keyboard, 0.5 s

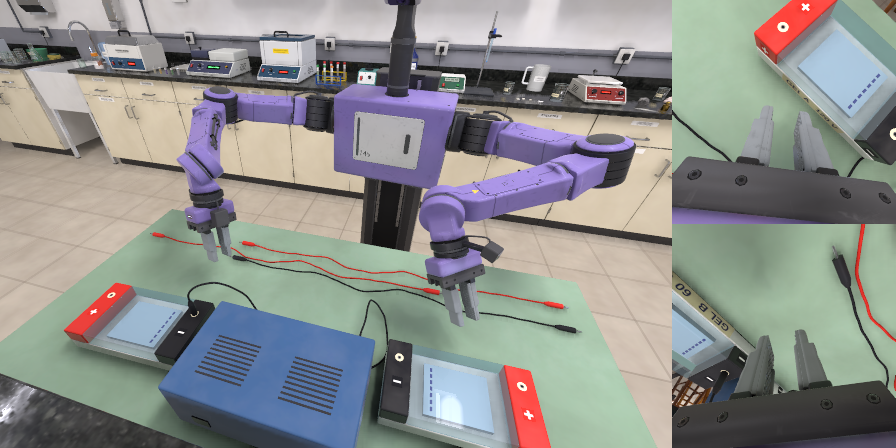R -275 488 540, 6 96 -26, 61 17 77, 26. L 251 486 364, 24 82 -52, -93 4 -37, 26. Base. Camera 583, 0 59 80, 100 -1 0

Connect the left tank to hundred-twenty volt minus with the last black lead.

R> d14 f14 w57 i16 q10 j20 z12 L> d138 f4 w17 k3 q23 l2
